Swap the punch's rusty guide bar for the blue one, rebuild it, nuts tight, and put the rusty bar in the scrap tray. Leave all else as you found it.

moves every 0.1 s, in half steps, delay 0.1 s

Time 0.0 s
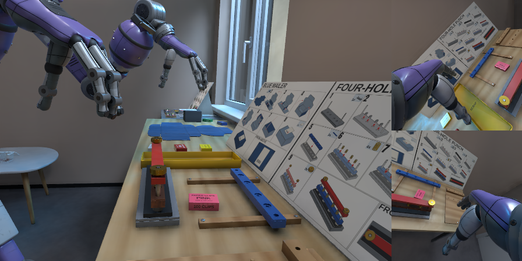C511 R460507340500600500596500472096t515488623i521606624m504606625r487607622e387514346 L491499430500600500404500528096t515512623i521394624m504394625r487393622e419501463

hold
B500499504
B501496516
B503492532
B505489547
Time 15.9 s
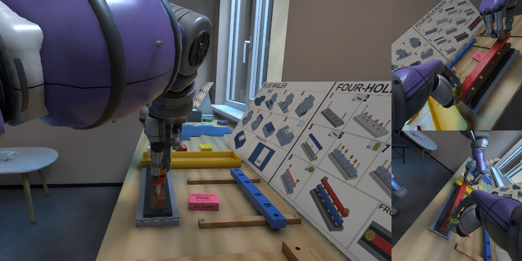C511 R487534355501600501482499598015t524532623i523566625m505557623r490542556e453501271 L476534410501600499402501519016t505470623i525441624m505437625r490458556e415494483

R491510500496446500500t487529487m501495497 L499508503502446504500t521472490i497509497r500499500e541510471
R488508499496462500500 L497508499501448502500t514472489i497512496m500510495
Rt484529486 L498506496503450501500t508472489i498515495m499509496
L499506494503466501500
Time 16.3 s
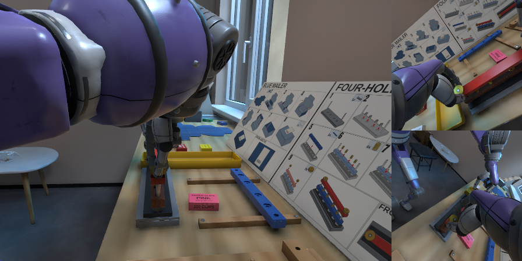C511 R487534356500600501455499589014t526532623i523566625m505556623r490543556e458502278 L476534412501600499403501477017t518471624i523437626m505441624r490457556e424497476

Rt482529486 Lt506469487i498517494m500509496
hold
hold
R500500500500500500500 L500500500500500500500
hold
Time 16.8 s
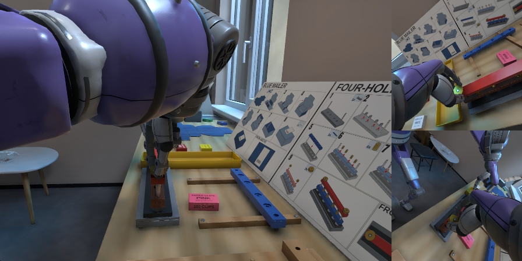C511 R487534355500600501455499589014t525532623i523566625m505556623r490543556e458502278 L476534412501600500404501471017t517471624i525437626m505440624r490457556e426498475

Ri498481493
Lt506469487i496518493m500510495
R500500500500500500500 L500500500
hold
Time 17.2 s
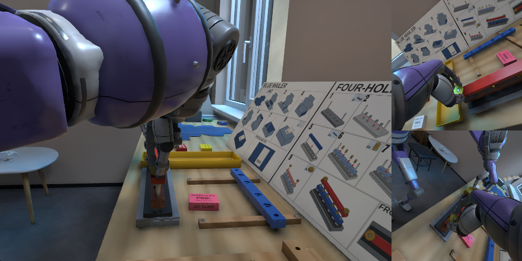C511 R487534355500600501457499590015t524532623i524567625m505557623r490543556e457502278 L476534412501600500404501472017t517471624i524437626m505440624r490457556e425497475

hold
Lt505469487
Rt491522491i499485495m501495497 Lt503476492i498514496m500507497
Rt495507498i500495499m500498499 Lt501492498i499505499m500503499
Rt500499500i500501500m500501500 Lt500501500i500499500m500499500
Rt499499500i499501500m500502500 Li500499500m500499500
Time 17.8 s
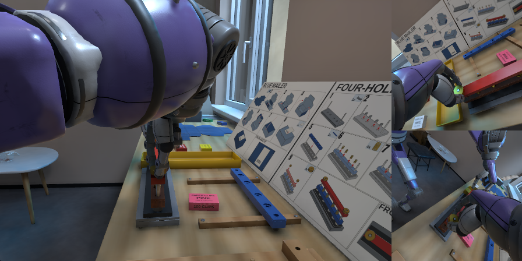C511 R487534355500600502458498591016t525532623i525568625m505558623r490543556e457502277 L476534412501600500404501472019t517472624i524436626m505440624r490457556e425497475

Rt498498500i499502500m500503500 Lt501501500i500498500m500498500
Rt498498500i500502500m500503500 Lt501501500i500498500m500498500
Rt496494500i500506500m500509501r500499502 Lt500505500i500495500m500493500r500501502
Rt493488501i500509500m501516502r500499505 Lt499510499i500491499m500487500r500501505
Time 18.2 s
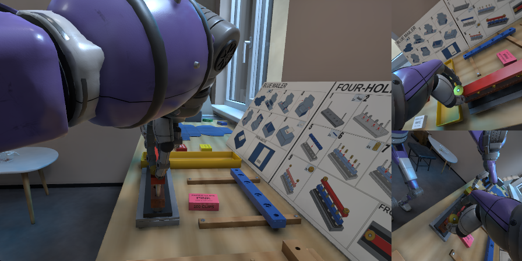C511 R487534355500600502457498590021t524529623i524570625m505560623r490543556e457502278 L476534412501600500404501472024t517474624i524433626m505437624r490457556e425497475

Rt493490501i499505500m502517502r500499505 Lt498507500m501490501r500503506
Rt494494501i500501500m501508501r500499506 Lr500502507
Rt497499500i500497500m501501500r500499505 Lt499500500i500499500
Ri500498500m500498500r500499504 Lm500499500r500500503
